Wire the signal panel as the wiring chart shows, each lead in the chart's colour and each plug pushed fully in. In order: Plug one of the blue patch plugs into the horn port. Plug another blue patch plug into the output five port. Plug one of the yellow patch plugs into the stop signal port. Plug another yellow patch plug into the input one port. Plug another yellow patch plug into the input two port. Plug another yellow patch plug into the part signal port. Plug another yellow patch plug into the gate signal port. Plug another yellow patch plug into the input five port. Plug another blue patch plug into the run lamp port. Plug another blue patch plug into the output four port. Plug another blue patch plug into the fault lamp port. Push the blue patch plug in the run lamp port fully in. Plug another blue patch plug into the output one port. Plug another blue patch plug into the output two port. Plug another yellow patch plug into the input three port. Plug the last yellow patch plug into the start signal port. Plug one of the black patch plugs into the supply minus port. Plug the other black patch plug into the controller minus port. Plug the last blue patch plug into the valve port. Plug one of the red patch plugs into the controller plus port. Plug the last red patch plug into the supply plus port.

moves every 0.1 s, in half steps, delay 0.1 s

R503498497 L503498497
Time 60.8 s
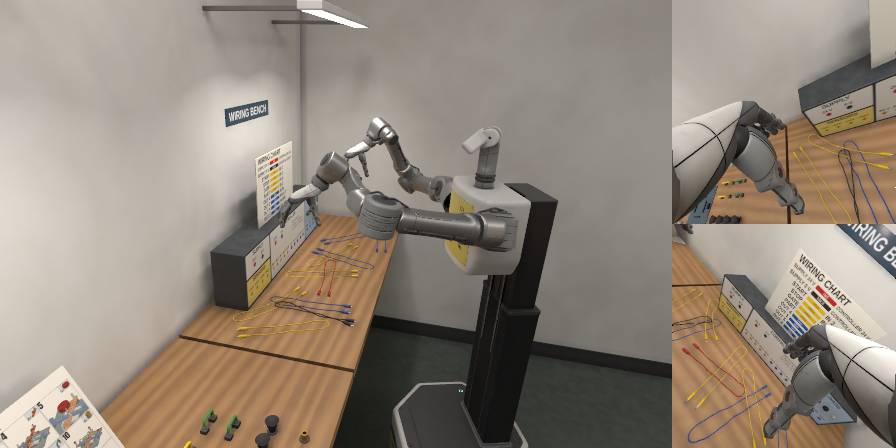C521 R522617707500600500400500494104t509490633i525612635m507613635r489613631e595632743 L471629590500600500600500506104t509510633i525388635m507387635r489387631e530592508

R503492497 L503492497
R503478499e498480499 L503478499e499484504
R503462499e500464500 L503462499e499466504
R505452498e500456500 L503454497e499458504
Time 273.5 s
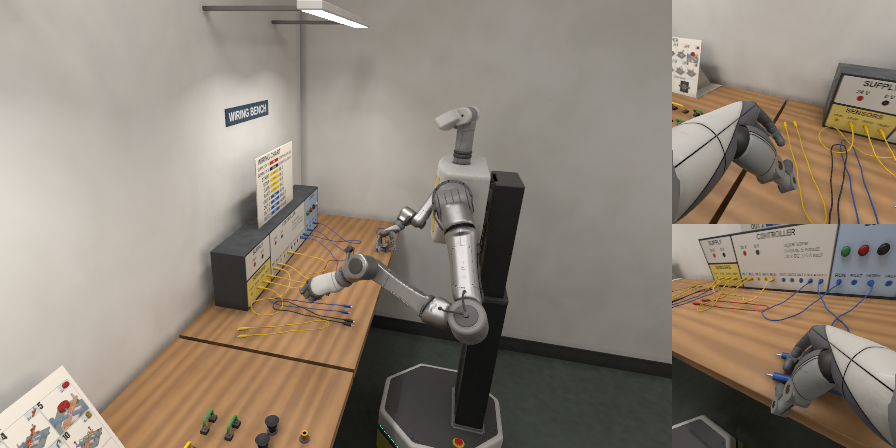C521 R569726740493580440401500511012t516530622i518571624m507547580r489544571e656625773 L485682559480580557594500534013t516469622i518429623m506453580r489457571e592660490

hold
R502502501t500502500i500498500
Rt501505500i501495500
hold
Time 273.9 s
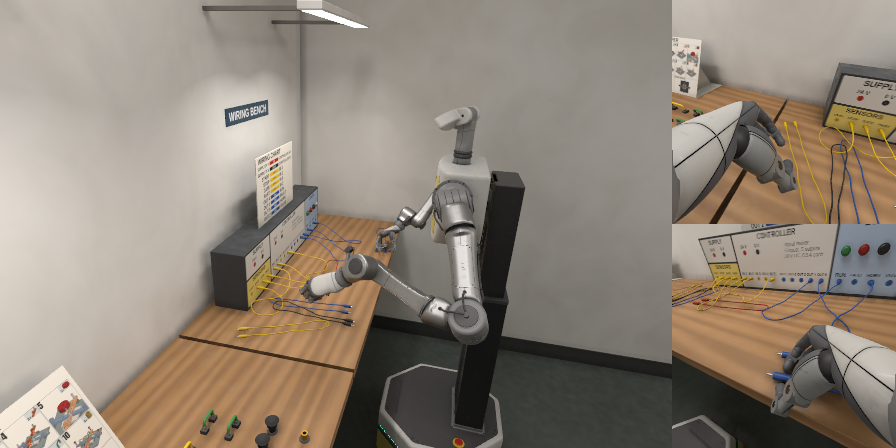C521 R569727740493580440401500511009t517532622i518569624m507547580r489544571e656625773 L485682558480580557594500534013t516469622i518429623m506453580r489457571e592660490

Ri500495500
Rt501504500i500495500
hold
Rt501504500i501496500
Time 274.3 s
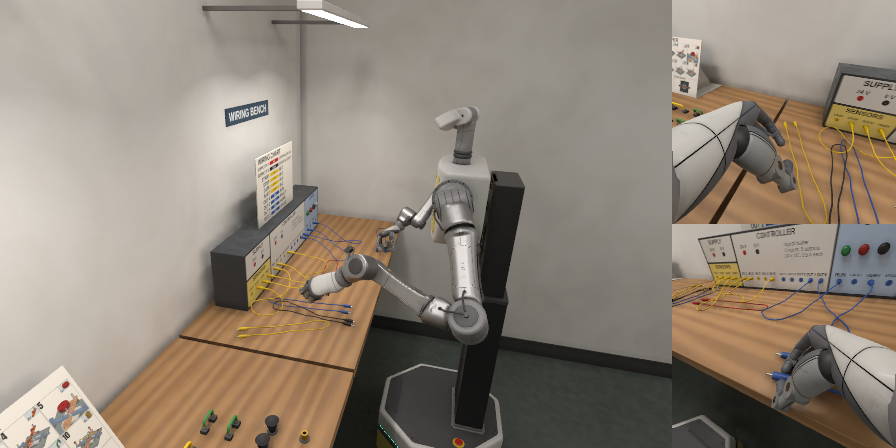C521 R569727740493580440401500511002t517537622i519563624m507547580r489544571e656625773 L485682559480580557594500534013t516469622i518429623m506453580r489457571e592660490

Rt500501500i500499500
Rt500504499i501495498m500500498r500500498
Rt500509497i501491495m500500496r500500497
Rt501510496i502489494r500500497
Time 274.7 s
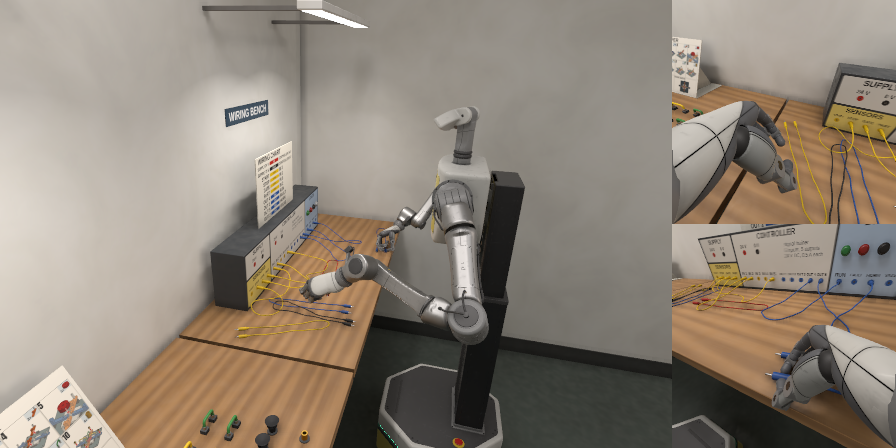C521 R569727740493580440401500511000t518538622i519561623m507547577r489544569e656625773 L485682559480580557594500534013t516469622i518429623m506453580r489457571e592660490

Rt501511496i502490495m500500497r500500497
Rt500509497i501492497m500500497r500500497
Rt500504499i500497499m500500497r500500497
Rt500504499m500500497r500501497
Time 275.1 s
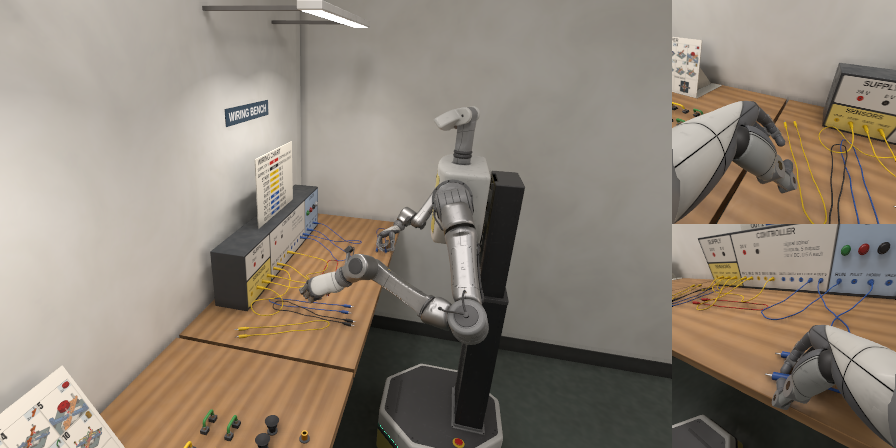C521 R569727740493580440401500511000t518538621i519561623m507547574r489544566e656625773 L485682559480580557594500534013t516469622i518429623m506453580r489457571e592660490

Rt500504499m500500497r500501497
Rt500505499i501495498m500500497r500501497
Rt500504499i501496498m500501497r500501498
Rt500505499i501495498r500501498
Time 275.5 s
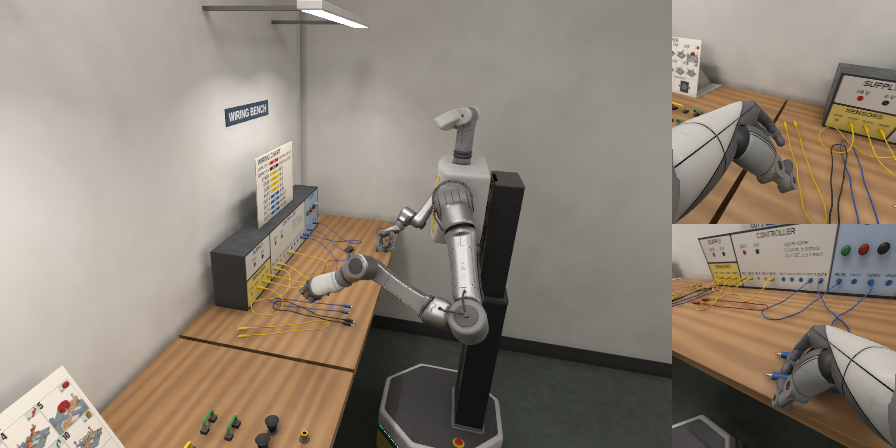C521 R569727740493580440401500511000t518538622i519562623m507547570r489545562e656625773 L485682559480580557594500534013t516469622i518429623m506453580r489457571e592660490

Rt500506498i501494497m500501498r500501499
R501498498t500508498i501492497
R501488498t501509497i502491496r500501499
R501472498499502502500t500505498i501495498
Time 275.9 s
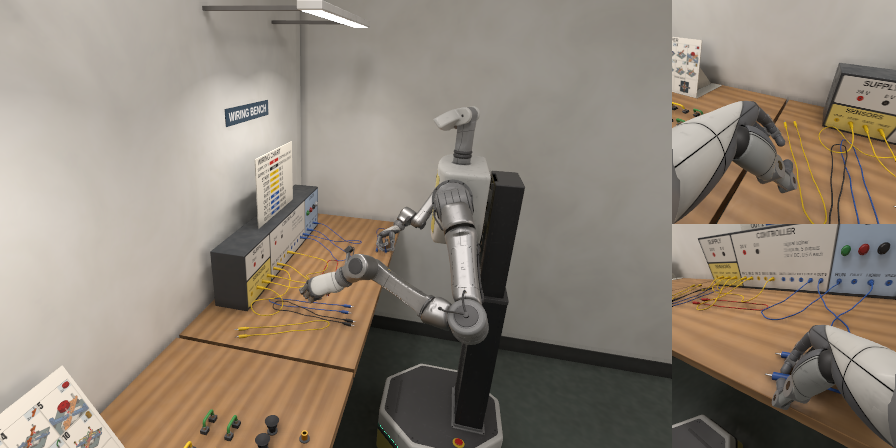C521 R569726740494580440401500511000t518539622i519561623m507548568r489546561e656624773 L485682559480580557594500534013t516469622i518429623m506453580r489457571e592660490

R500452500500506500500t500504499i500496499
R497436503501516498500t500504499i500496498
R477426511500532496500r500500501
R455426524498548495500t500506498i501494497
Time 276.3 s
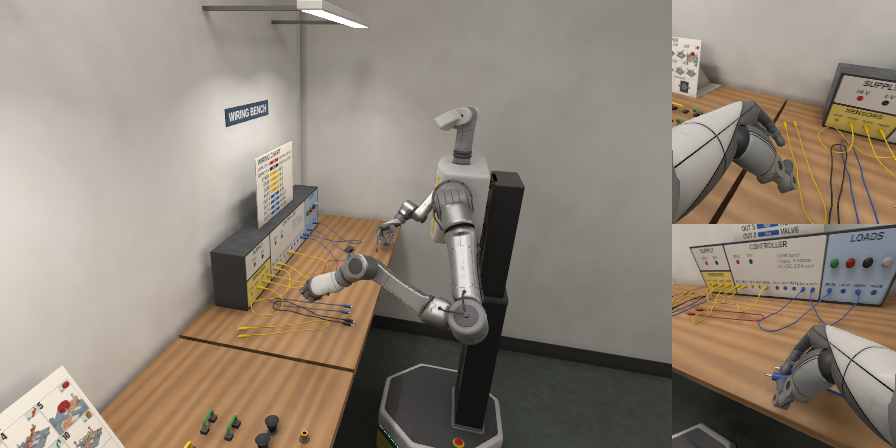C521 R566713741487580441403502525001t518538622i519561623m507548568r489547560e664618771 L485682559480580557594500534013t516469622i518429623m506453580r489457571e592660490

R435448538498554495500t500508497i501493496
R420476549498556493500t501509497i502492496r500500499
R410492552498558493500t501510497i502491496
R408498551498558495500t501511496i502490495e468628465
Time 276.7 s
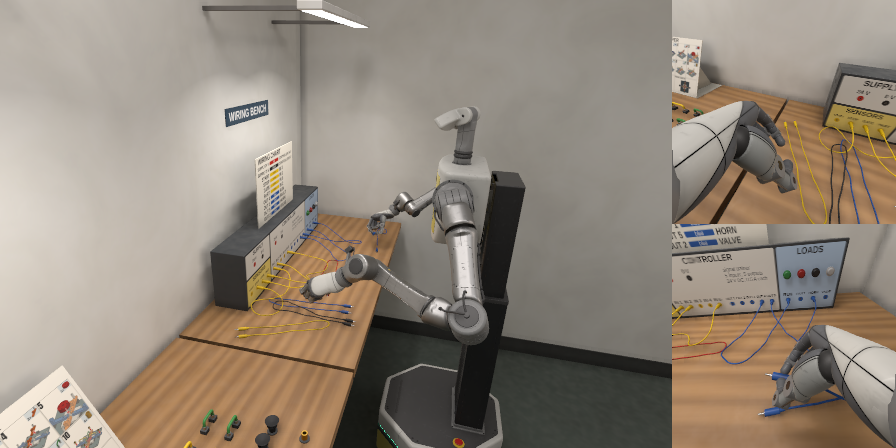C521 R549706752468580449422508561000t518539622i520561623m507548568r489547560e668635765 L485682558480580557594500534013t516469622i518429623m506453580r489457571e592660490

R406500550498558495500t501510496e444624466
R406500550498558495500t501511496i501489495e423618467
R407500549497558497500t501511496e408606466
R406500546497558497500e391592466
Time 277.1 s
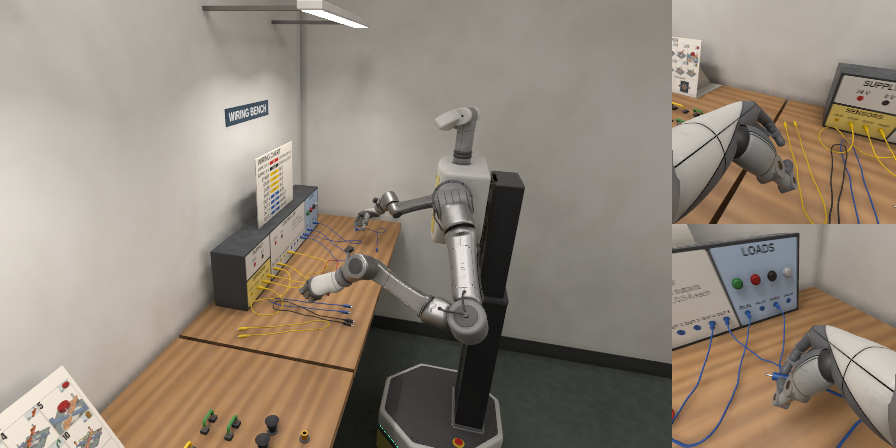C521 R528707764452580463455514588000t518539622i519561623m507548568r489547560e653659759 L485682559480580557594500534013t516469622i518429623m506453580r489457571e592660490

R405500548497558497500e378578467
R405500548496558499500e368564466
R403500547494558498500e360550463
R404500545494556498500e352536462
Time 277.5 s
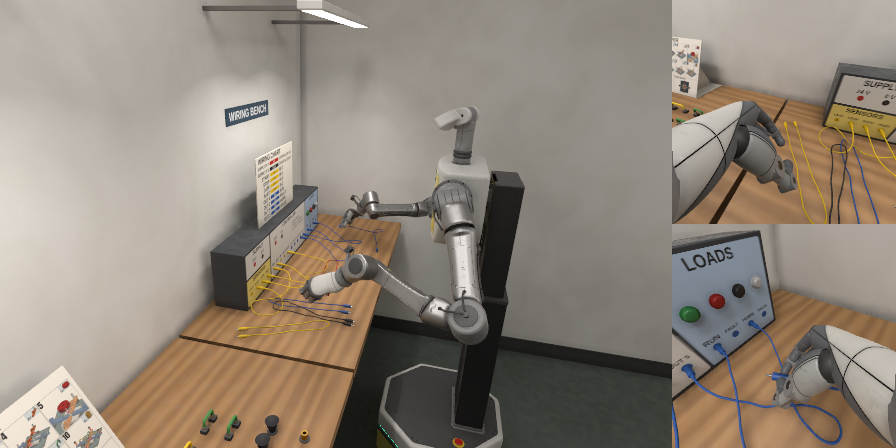C521 R504707777442580484501520598000t518539622i519561623m507548568r489547560e626672752 L485682559480580557594500534013t516469622i518429623m506453580r489457571e592660490

R401506542496556499500e347522458
R402514538496552500500e350506455
R415520528498532499500e381492464
R434522518502512501500e415484477
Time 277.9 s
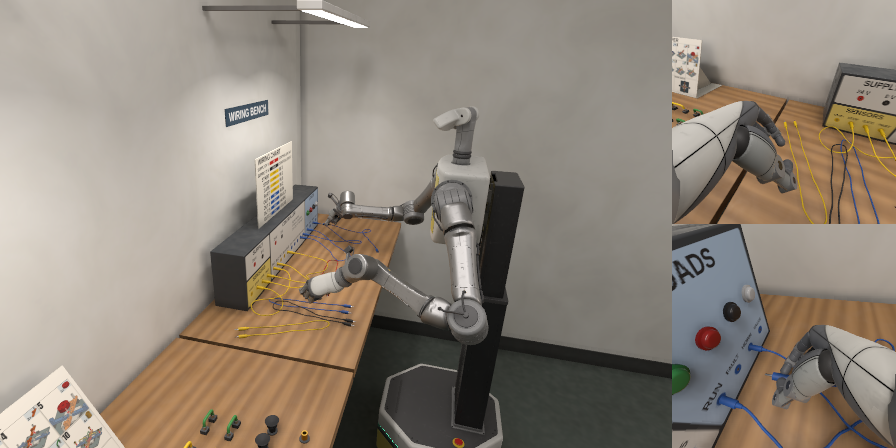C521 R487711785440580498528524593000t518539622i519561623m507548568r489547560e597674744 L484682558480580557594500534013t516469622i518429623m506453580r489457571e592660490

R455518513e444486485
R470514506
R482508502
R491502501
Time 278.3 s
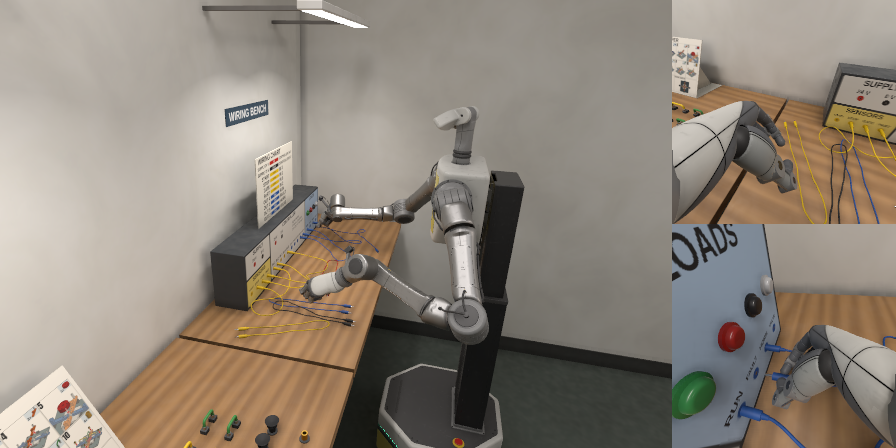C521 R479714787439579500529523593000t518539622i519561623m507548568r489547560e588672742 L485682558480580557594500534013t516469622i518429623m506453580r489457571e593660490

Rt501509497i502491496
Rt500506498i501495498
Rt500505498i501496498
Rt500505498r500500501
